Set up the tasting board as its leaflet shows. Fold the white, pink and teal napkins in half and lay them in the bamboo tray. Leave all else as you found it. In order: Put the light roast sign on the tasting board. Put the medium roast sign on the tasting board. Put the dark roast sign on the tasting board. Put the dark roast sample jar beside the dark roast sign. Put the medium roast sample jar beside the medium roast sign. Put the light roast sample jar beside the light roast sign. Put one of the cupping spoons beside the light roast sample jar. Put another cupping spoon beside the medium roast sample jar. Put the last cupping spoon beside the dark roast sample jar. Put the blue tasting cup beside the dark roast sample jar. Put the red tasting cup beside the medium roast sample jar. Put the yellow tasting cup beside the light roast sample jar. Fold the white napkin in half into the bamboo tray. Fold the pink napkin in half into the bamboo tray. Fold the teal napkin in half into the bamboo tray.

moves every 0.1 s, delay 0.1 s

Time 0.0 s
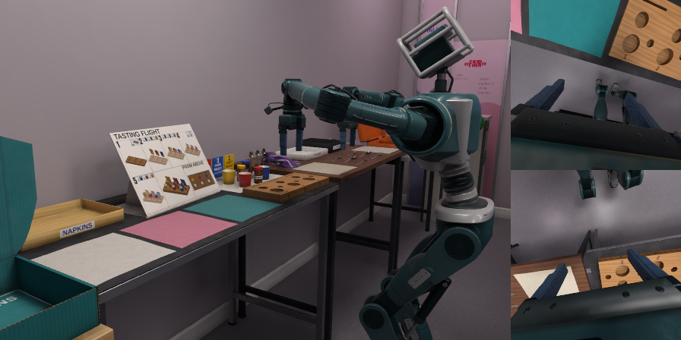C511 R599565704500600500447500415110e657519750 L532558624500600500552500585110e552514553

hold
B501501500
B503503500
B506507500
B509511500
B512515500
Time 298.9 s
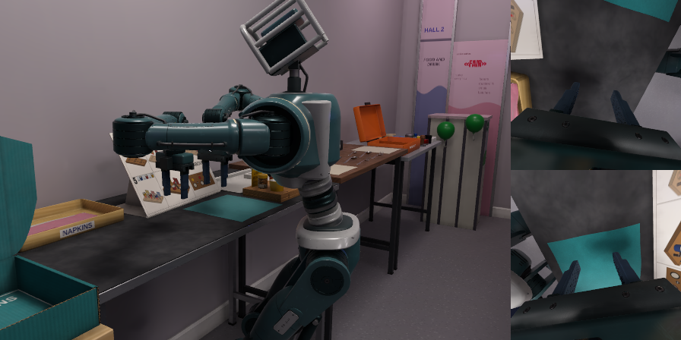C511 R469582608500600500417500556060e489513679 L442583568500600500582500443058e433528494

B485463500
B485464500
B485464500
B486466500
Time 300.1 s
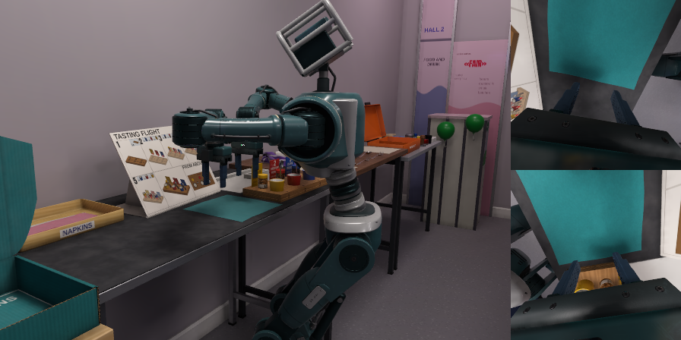C511 R494582642500600500417500556060e513513713 L467582602500600500582500443058e459528528

hold
hold
hold
hold
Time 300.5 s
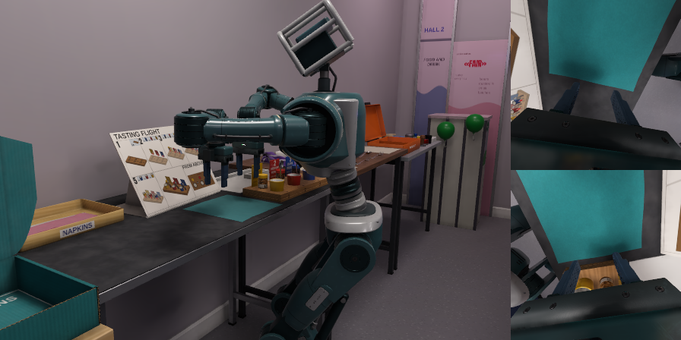C511 R494582642500600500417500556060e514513714 L468583603500600500582500443058e459528529

R500502500 L500502500
R500504500 L500504500
R501507500 L500507500
R501509501 L500510501
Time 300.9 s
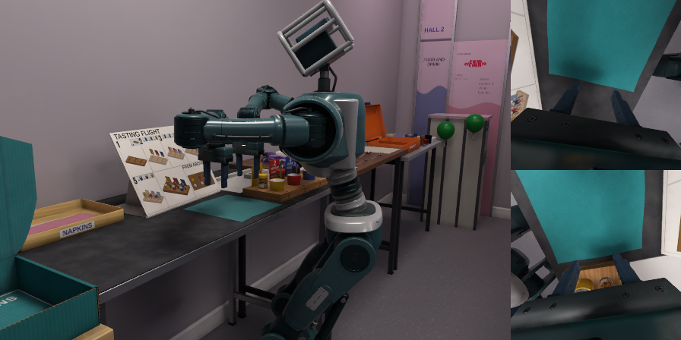C511 R495583642500600500417500556060e514514714 L468583603500600500582500443058e459529529

R501513501 L500513501
R501516501500501500500 L500516500
R501518501 L500518500
R501518501 L500518501500501500500
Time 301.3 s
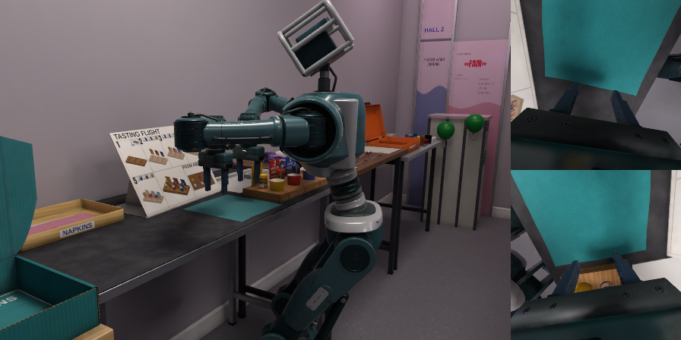C511 R495589643500600500418500557060e513517714 L468589603500600500582500443058e459532529

R502518501 L500518501
R501518501 L500517501
R501518500500501500500 L500518501
R501516500 L500517500
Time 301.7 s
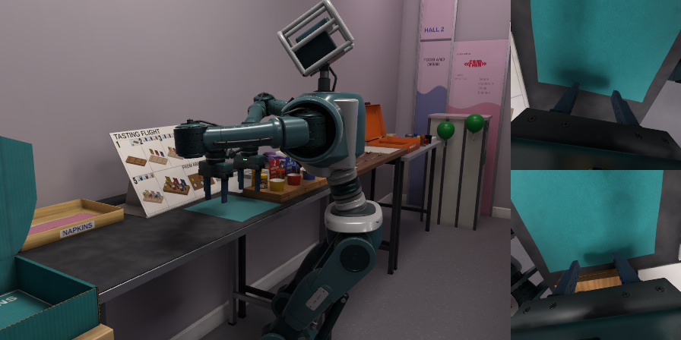C511 R496597643500600500418500557060e512522714 L468597604500600500582500442058e459536530

R501514500 L500514500
R500512500 L500511500
R500508500 L500508500
R500504500 L500505500
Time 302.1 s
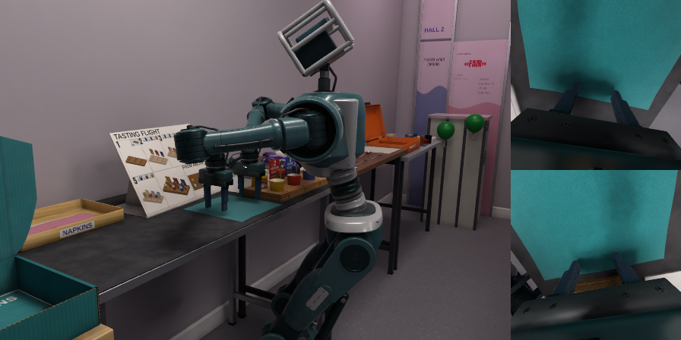C511 R496603643500600500418500558060e511526713 L468603604500600499582500442058e460539530

hold
hold
L500500500
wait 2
R500501500e500498501 L500501500
R500503500e499497500 L500502500
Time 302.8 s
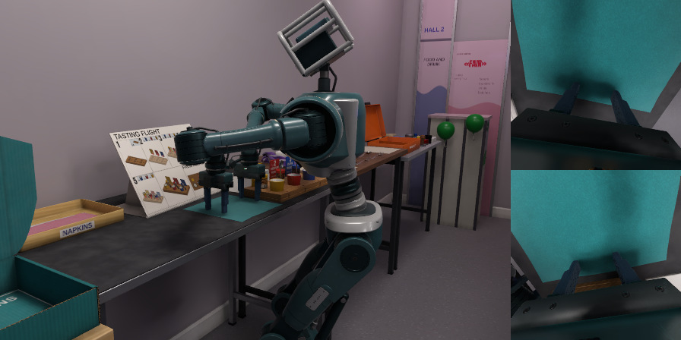C511 R496604643500600500418500558060e511526713 L468605604500600499582500442058e460540530

R500504500 L500504500
R500505500 L500505500
R500505500 L500504500
R500503500 L500503500
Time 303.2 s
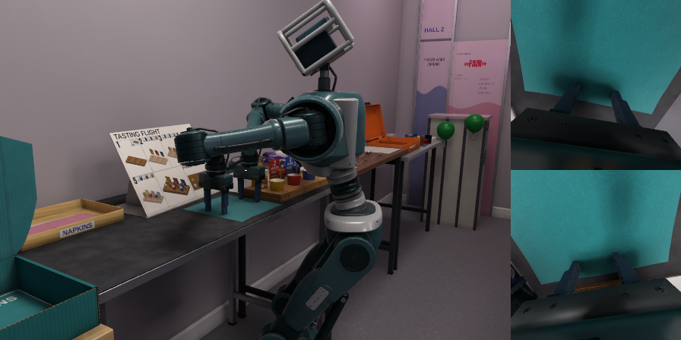C511 R496606643500600500418500558060e510526713 L468606604500600500582500442058e460541530

hold
hold
R500503500499500499492 L500503500500500500495
R500504500
L500504500
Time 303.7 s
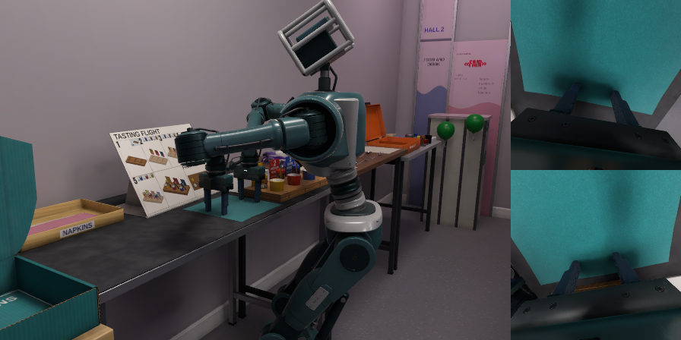C511 R496606643500600500418500558059e510526713 L468606604500600500582500442054e460541530

hold
R502504500500499499497 L500504500501500500495
hold
hold
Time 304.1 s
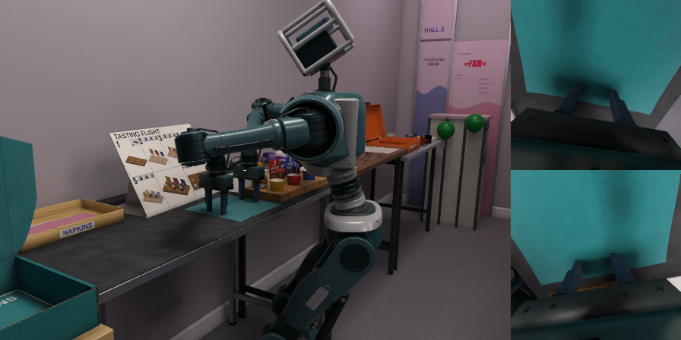C511 R495606643499600500418499558051e510526713 L468606604500600500582500442050e460541530

hold
R501504500 L499504500500500500500
hold
hold
R499500500500500500500 L499500500
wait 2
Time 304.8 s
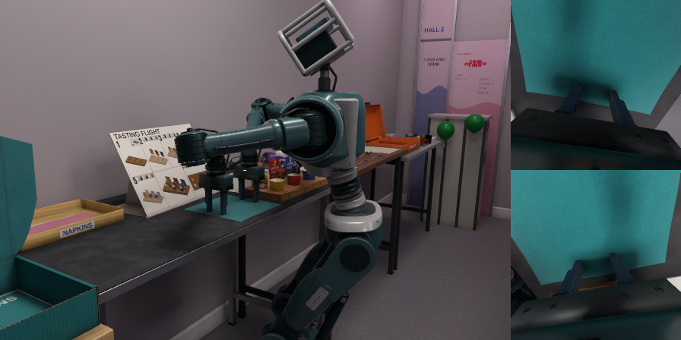C511 R495606643499600500418499558050e510526713 L468606604500600500582500442049e460541530

hold
L500501500
R500501500500500500497
R500503500 L500503500
R500503500500500500496 L500503500500500500494
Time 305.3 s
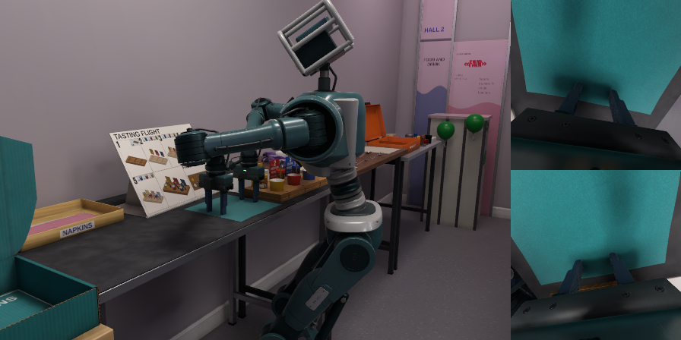C511 R495606643499600500418499558047e510526713 L468606604500600500582500442049e460541530

hold
R500503501
hold
R500503501500500500495 L500503500500500500495
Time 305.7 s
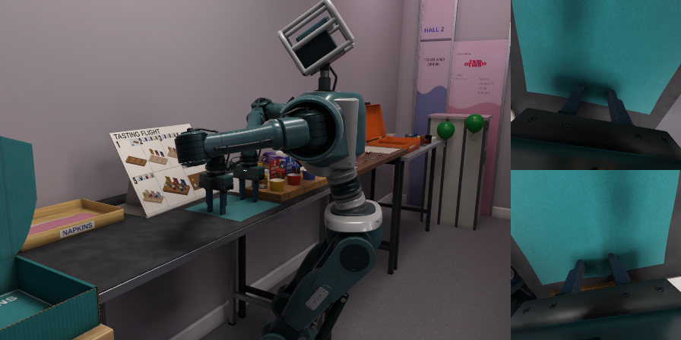C511 R495606643499600500418499558044e510526713 L468606604500600500582500442044e460541530

hold
hold
hold
R500503501500500500494 L500503500500500500495
hold
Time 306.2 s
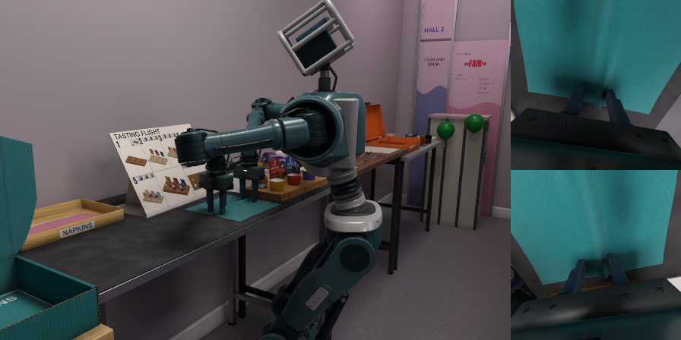C511 R495606643499600500418499558040e510526713 L468606604500600500582500442039e460541530

hold
hold
R500503501500500499496 L499503501500500500495
hold
hold
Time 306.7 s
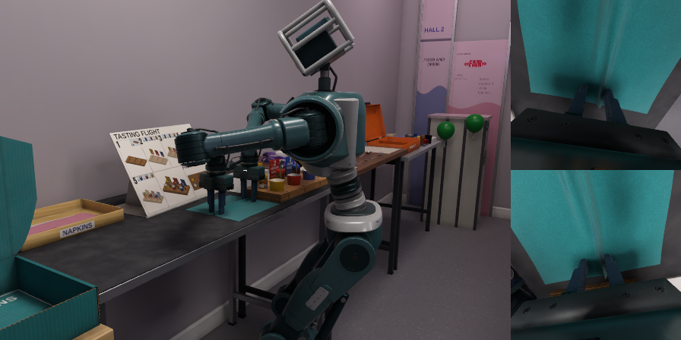C511 R495606643499600500418500557031e511526713 L468606604500600500582500442030e460541530

hold
hold
R500503500500500500500
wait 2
R499500500 L499500500
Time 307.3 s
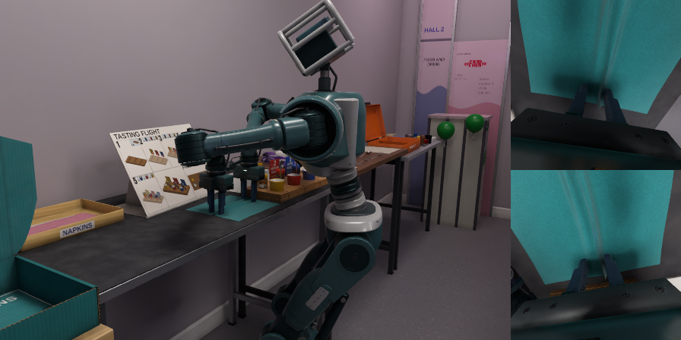C511 R495606643499600500418499557031e510526713 L468606604500600499582500442030e460541530

hold
hold
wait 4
R500502500 L500502500
R500503500500500500494 L500503500500500500495
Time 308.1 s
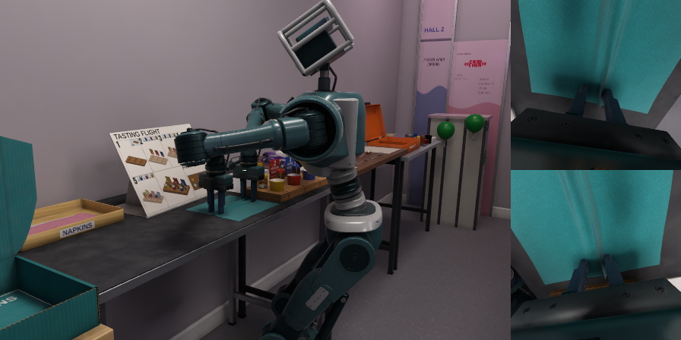C511 R495606643499600500418500557030e510526713 L468606604500600500582500442030e460541530

L500503500
R500503500
hold
R500503500500500500497 L500503500500500500497
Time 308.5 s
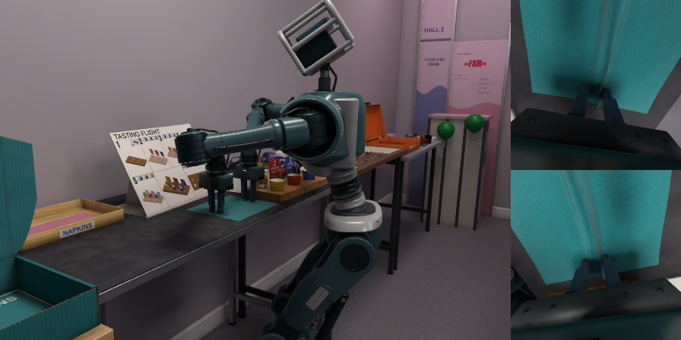C511 R495606643499600500418499557025e510526713 L468606604500600500582500442025e460541530

hold
hold
R500503501500500500496 L500503500500500500495
hold
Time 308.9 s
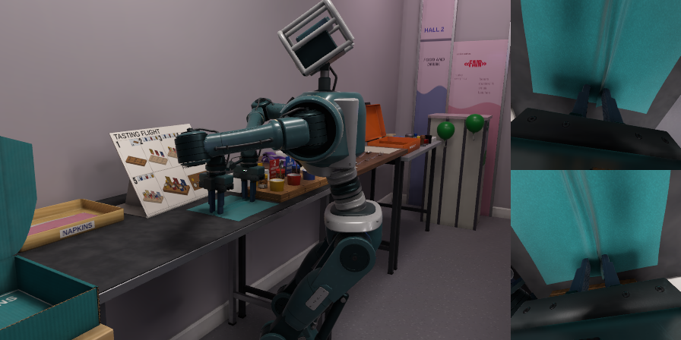C511 R495606643499600500418499557019e510527713 L468606604499600500582500442019e460541530

hold
R500503501500500500496 L499503501500500500497
hold
R500503500500500500495 L499503501500500500495
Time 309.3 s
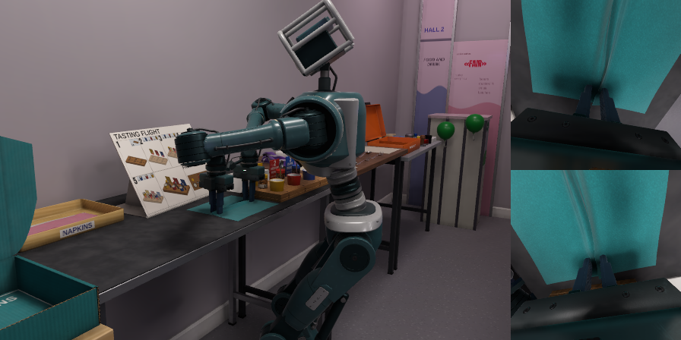C511 R495606643499600500418499557016e510527713 L468606604499600499582500442016e460541530

hold
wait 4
R500503501500500500507 L499503501500500500506
hold
hold
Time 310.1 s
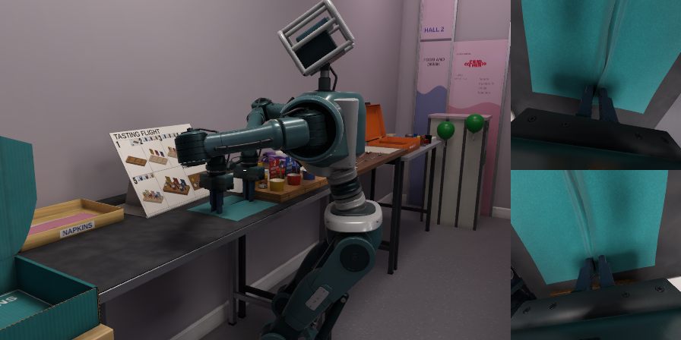C511 R495606643499600500418499558016e510527713 L468606604500600499582500442016e460541531

hold
R501503500500500499507 L499503500501500500507
hold
hold
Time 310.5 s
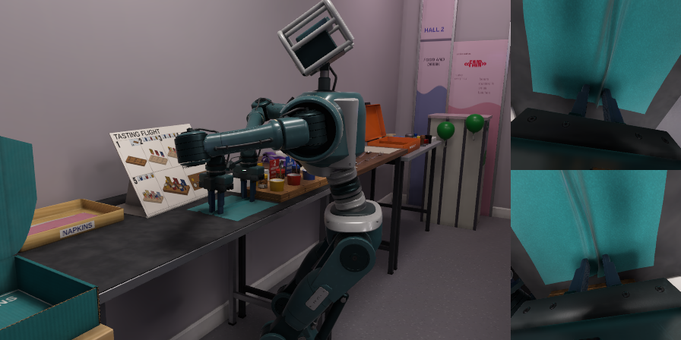C511 R495606644499600500418499558025e510526713 L468606604499600500582500442025e460541530

hold
R502503499500500500506 L500503499499500500506
hold
L501503499
hold
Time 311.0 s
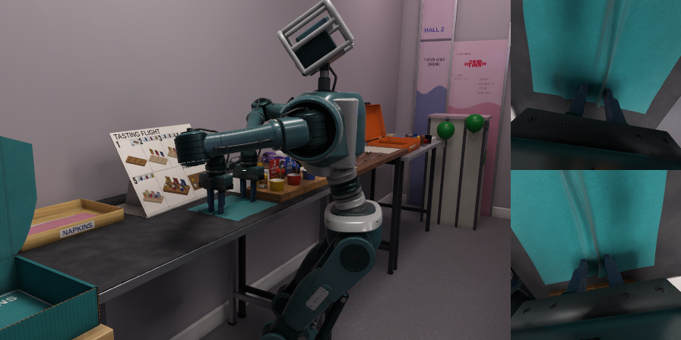C511 R495606644499600500418499558030e510526713 L468606604499600499582500442030e460541531

R502503499500499499507 L501503499500500499507
hold
L500503500500500500500
hold
R502503500500500500507 L500503500500500500507
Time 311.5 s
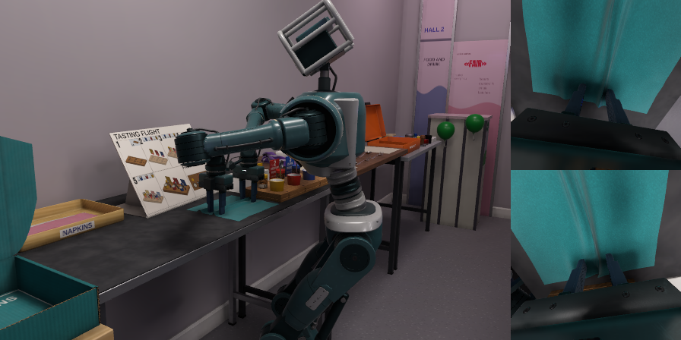C511 R495606643499600501418499557037e510526713 L468606604500600499582500442037e460541531

hold
L501503499
hold
R502503499500500499507 L501503499500500500506
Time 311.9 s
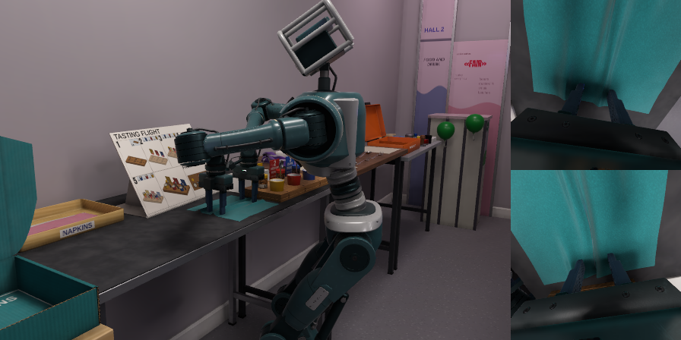C511 R495606644499600500418499557043e510526713 L468606604499600499582500442043e460541531

hold
hold
hold
R502503499500500500506 L502503499500500499507
hold
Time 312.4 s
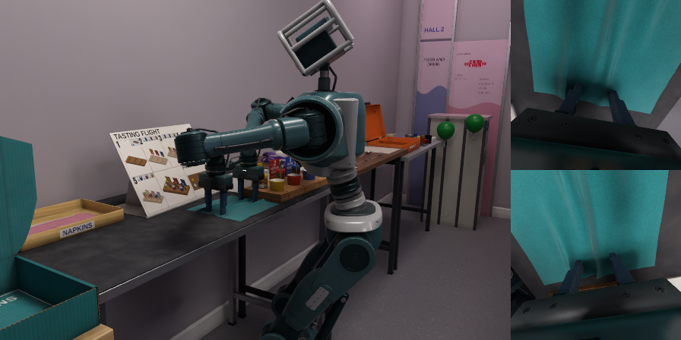C511 R495606644499600500418499557049e510526713 L468606604499600500582500442049e460541531

hold
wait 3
R502502500 L501502499
R502499500 L501499499
R502496500 L501496499
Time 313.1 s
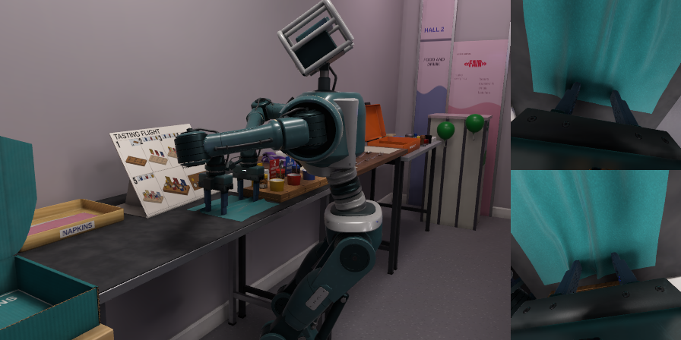C511 R495606643499600500418499557055e510526713 L468606604500600500582500442056e460541530

R500494500 L500494500
R500495500 L500495500
L500497500
hold
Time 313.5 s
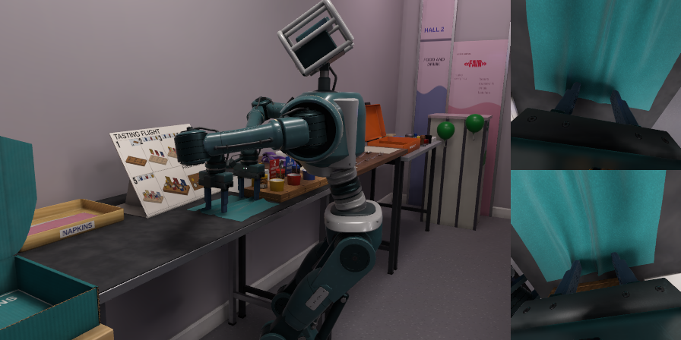C511 R495604643499600501418499557055e511525713 L468604604500600500582500442056e460540530

hold
hold
R499500500499500500488
R499500500499500499478
R499500500
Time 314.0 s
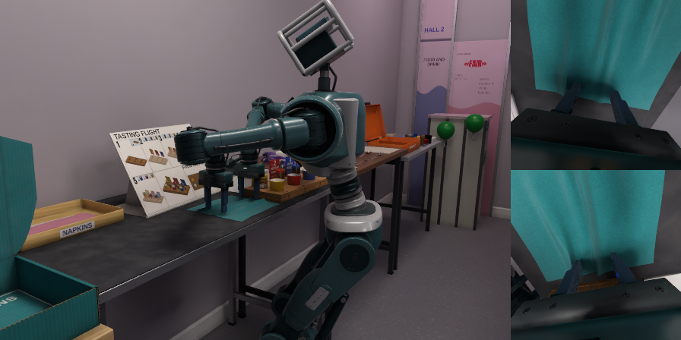C511 R495604643499600500418500557049e511525713 L468604604500600500582500443056e460540530

R499500500
R499502500
R500503500
R500505500
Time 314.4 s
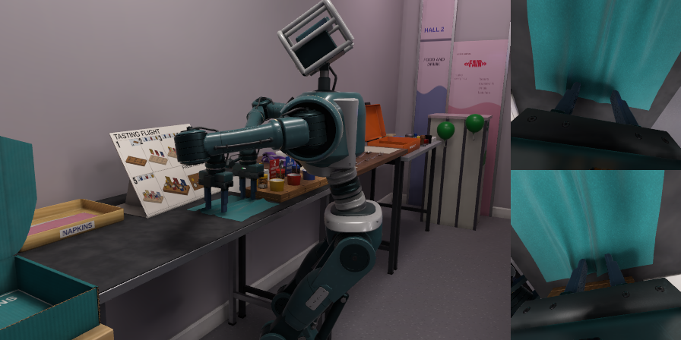C511 R495604644500600500418500557033e511526713 L468604604500600500582500442056e460540530

R500506500
R500506501
R500504501
hold
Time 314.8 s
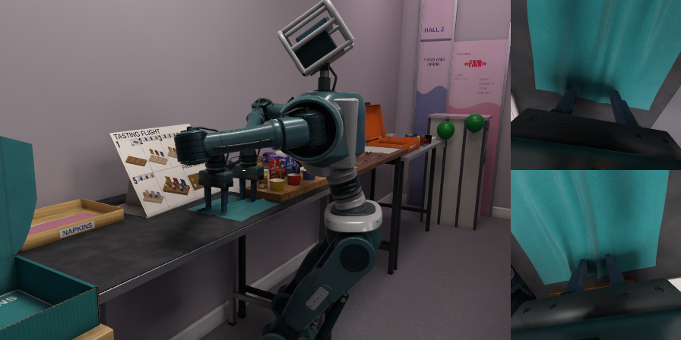C511 R495606644500600500418500557033e511527713 L468604604500600500582500442056e460540530

R500504500500500500504
hold
hold
R500504501
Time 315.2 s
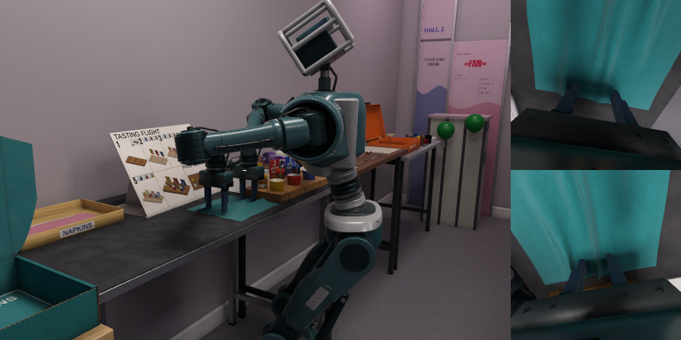C511 R495606643499600500418500557037e511527713 L468604604500600500582500442056e460540530

R500504501500500499505
hold
R499504501500500500504
hold
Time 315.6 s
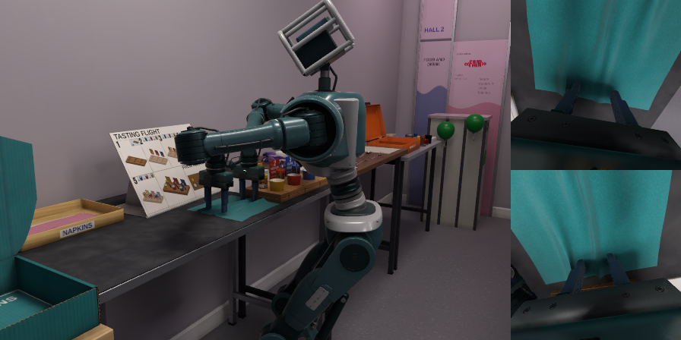C511 R495606643500600500418500557044e510527713 L468604604500600500582500442056e460540530

R499504501500501500504
hold
R500504501500500499505
hold
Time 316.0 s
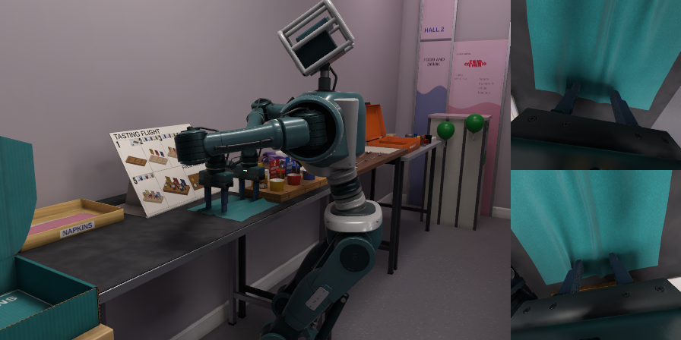C511 R496606643500600500418500558051e510527713 L468604604500600500582500442056e460540530

R500504501500500500504
hold
hold
hold
hold
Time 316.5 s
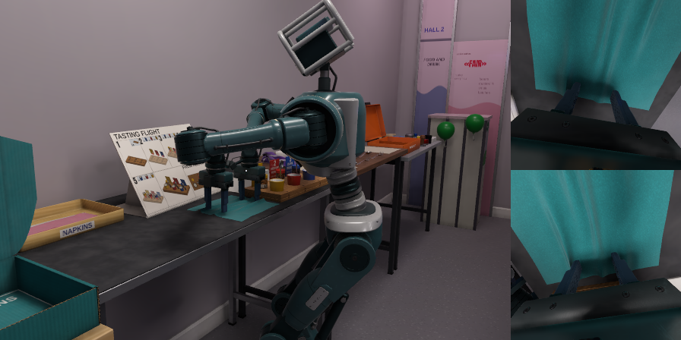C511 R496606643499600500418500557055e510527713 L468604604500600500582500442056e460540530

hold
R500500501
R500497501
R500494501
R500493500500500500486 L500500500500500500486
R501495499500501500500 L499500501
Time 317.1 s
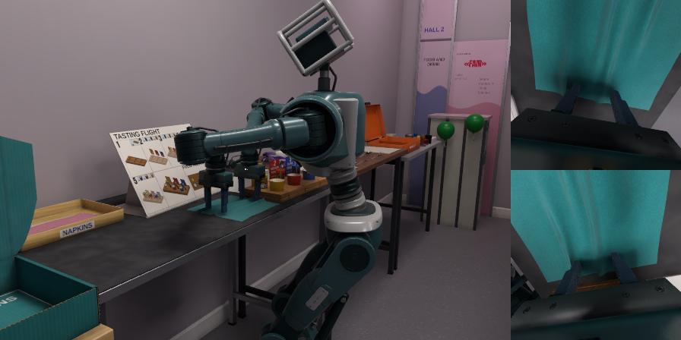C511 R496604643500600500418500557055e511526713 L468604604500600500582500442056e460540530

R501499499500502500476 L499500501500501500474
R503500498500502500500
R504500497500502500500 L500500500500501500500
R504500497
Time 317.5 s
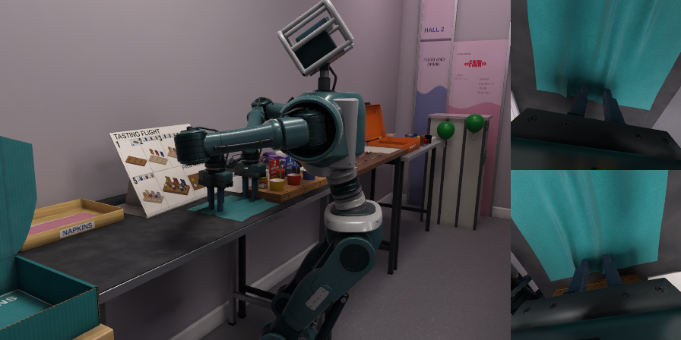C511 R497603642500600500420500559027e511526713 L468604604500600500581500442026e460540530

R504501498
R502502499 L500501500
R501503500 L500503500
R500505500 L500505500
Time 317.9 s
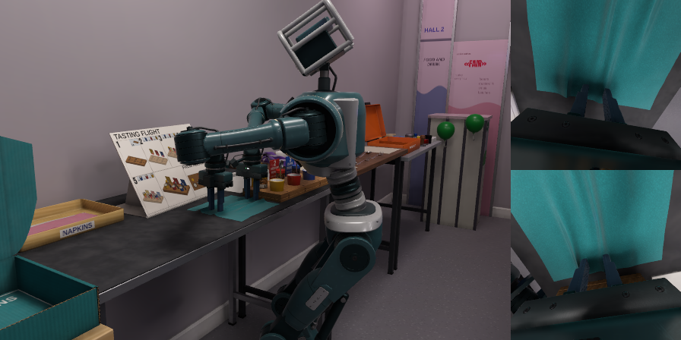C511 R498604642500600500420500560027e510526712 L468604604500600500581500441026e460540530

R500506500 L500506500
R500506500 L500506500
R500505500 L500505500
L500504500
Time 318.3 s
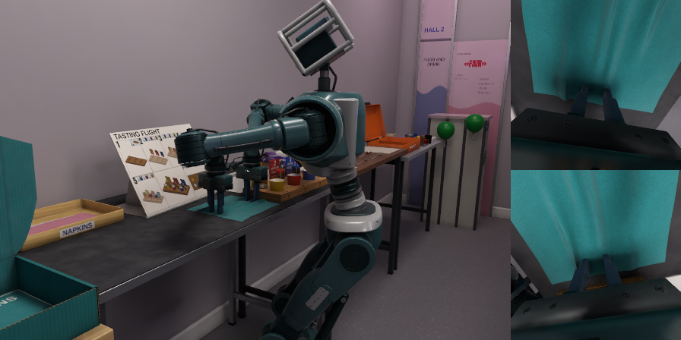C511 R498606642499600500420499560027e510528712 L468606604500600500581500441026e460541530

hold
hold
R500504500
R500504500499500499495 L500504500500500500496
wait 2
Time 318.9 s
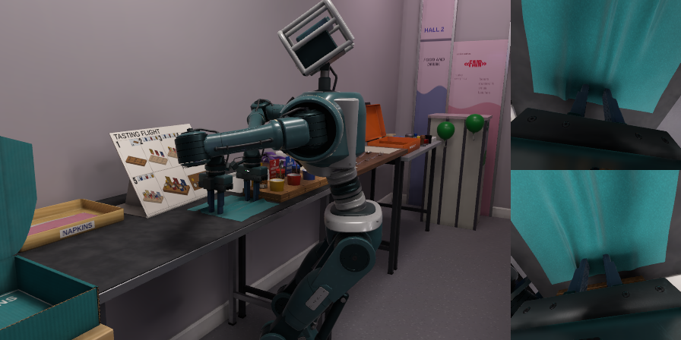C511 R498606642500600500420500560024e510528712 L468606604500600499581500441024e460541531

hold
R501504499500500499497 L500505500500500500495
Re498498499
R501504499499500499494 L499505500500500500495
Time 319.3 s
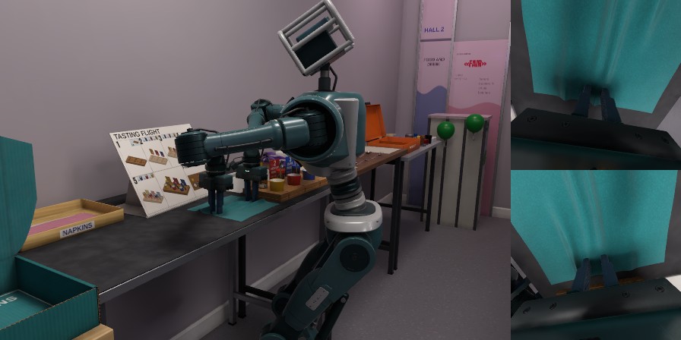C511 R498606642500600500420499560020e510528712 L468606604499600499581500441019e460541531

hold
R501504500500500500496 L499505500500500500496
hold
hold
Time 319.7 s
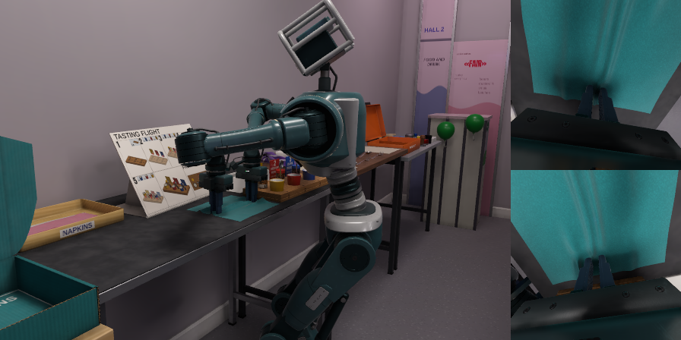C511 R498606642499600500420499560012e509527712 L468606604499600499581500441012e460541531

hold
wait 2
R499500500500500500500 L499500500
hold
hold
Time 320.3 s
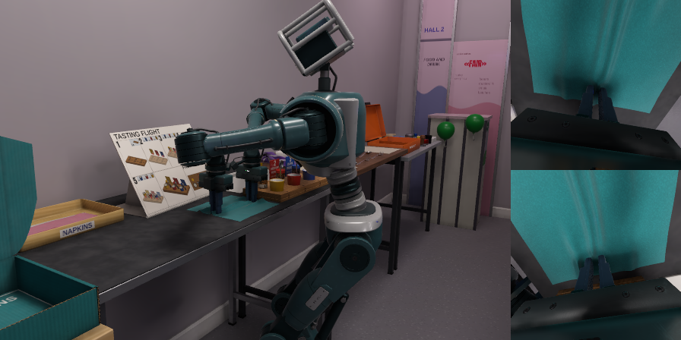C511 R498606642499600500420499560011e509527712 L468606604499600499581500441011e460541531

hold
L500501500
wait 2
L500502500
L500503500500500500494
L500503500500500500494
L500503500500500500495
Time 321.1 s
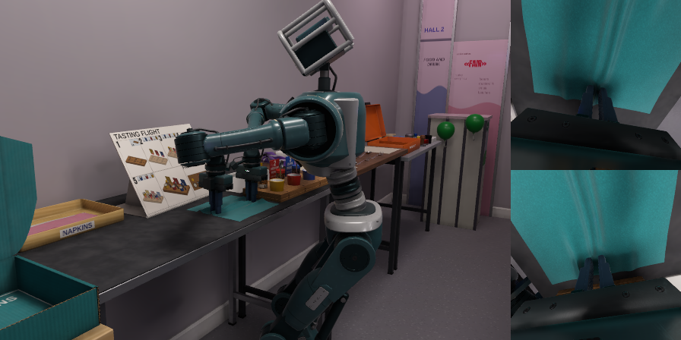C511 R498606641499600500420499560011e509527712 L468606604499600499581500441011e460541531

L500503500500500500495
hold
hold
hold
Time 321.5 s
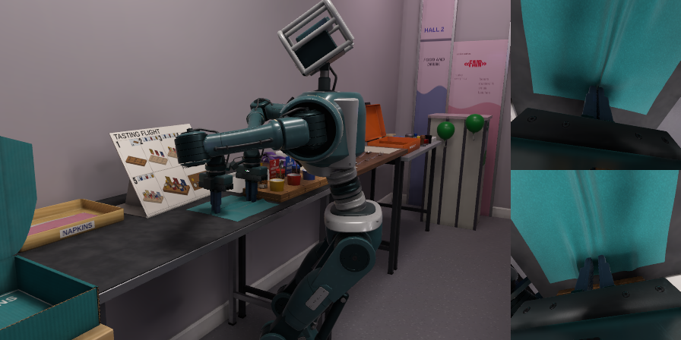C511 R498606641499600500420499560011e509527712 L468606604499600499581500441002e460541531

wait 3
R500497500 L500501500
R500494500 L500499500
R500491500 L500497500
R500491500500500500513 L500495500
R500493500 L500493501
